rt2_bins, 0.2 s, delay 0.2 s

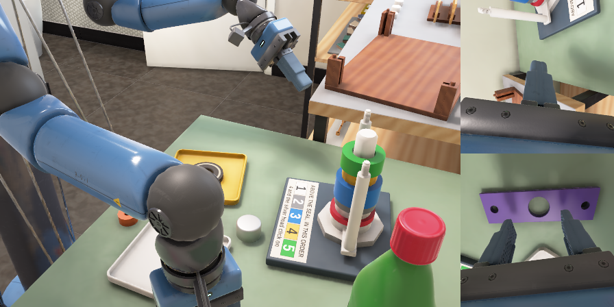R 515 -388 901, 3 0 -100, -76 -65 -3, 64. L 555 108 1021, 70 -45 -56, -47 30 -83, 0. Base. Camera 644 -693 1418, -23 78 -58, 96 28 -1

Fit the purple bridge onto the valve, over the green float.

0 128 128 128 127 128 42 81 128 128 128 128 128 128 255 128 128 128
